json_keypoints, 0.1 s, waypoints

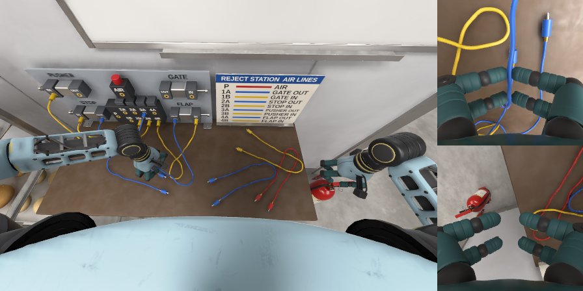R 288 -386 131, 0 0 -100, 29 96 0, 20, tips 19 -18 109, 19 18 109, -19 18 109, -19 -18 109. L 334 253 65, 0 0 -100, -91 42 0, 2, tips 19 8 108, 19 -10 108, -19 -10 109, -19 9 109. Base. Head 1 62. Camera 117 1 674, 47 1 -88, 2 -100 0
{"right": {"points": [288.4, -386.3, 251.1, 282.6, -405.0, 131.1, 294.1, -367.1, 131.2], "thumb": [18.6, -17.9, 109.1], "index": [18.6, 17.9, 108.9], "middle": [-18.6, 17.9, 108.9], "ring": [-18.6, -17.8, 109.0]}, "left": {"points": [333.8, 252.9, 185.4, 324.2, 257.6, 65.4, 344.1, 248.3, 65.4], "thumb": [18.5, 8.1, 108.5], "index": [18.6, -10.1, 108.4], "middle": [-18.6, -9.7, 108.5], "ring": [-18.6, 8.9, 108.6]}, "base": [0.0, 0.0, 0.000], "head": [0.022, 1.079]}

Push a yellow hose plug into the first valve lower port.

{"right": {"points": [288.1, -387.1, 250.8, 282.6, -405.6, 130.7, 293.9, -367.5, 130.9], "thumb": [18.6, -18.4, 108.6], "index": [18.6, 18.2, 109.1], "middle": [-18.6, 18.2, 109.1], "ring": [-18.6, -18.3, 109.1]}, "left": {"points": [326.2, 239.1, 208.3, 316.1, 240.8, 88.3, 336.1, 237.5, 88.2], "thumb": [18.5, 7.4, 108.6], "index": [18.6, -9.8, 108.3], "middle": [-18.6, -8.8, 108.7], "ring": [-18.6, 9.0, 108.3]}, "base": [0.0, -0.1, 0.000], "head": [0.014, 1.071]}
